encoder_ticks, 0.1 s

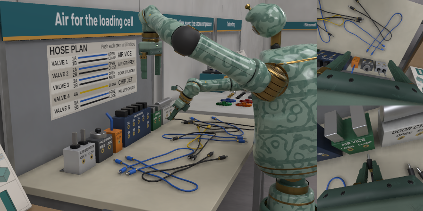R joints 70 51 -67 90 -150 71 21, 645 -319 62, 57 1 -82, 1 -100 0, 14. L joints 133 37 -100 84 162 -129 95, 517 217 360, 0 0 -100, 0 100 0, 110. Torso joints 273. Base. Camera -88 1547 532, 39 -90 -20, -92 -40 0
2842,2628,1284,3077,339,2861,2292,14,3562,2468,916,3005,3887,576,3124,110,273,0,0,2048

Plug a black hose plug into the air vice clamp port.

2835,2615,1283,3051,328,2850,2301,7,3562,2468,916,3005,3887,576,3124,110,273,0,0,2048
